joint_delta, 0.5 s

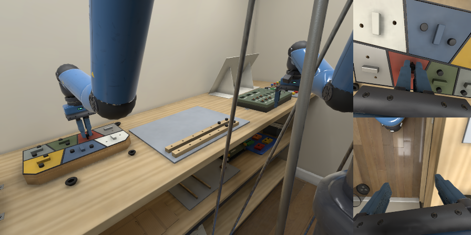R joints 20 9 103 0 -112 28, 456 -353 88, 0 0 -100, 74 67 0, 94. L joints 35 23 80 0 -102 -5, 483 496 69, 0 0 -100, -50 87 0, 12. Torso joints 778. Base. Camera -189 230 364, 92 -13 -38, -16 -98 -6

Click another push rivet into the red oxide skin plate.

R494503495498500505500 L500504444500551500488 B500500500
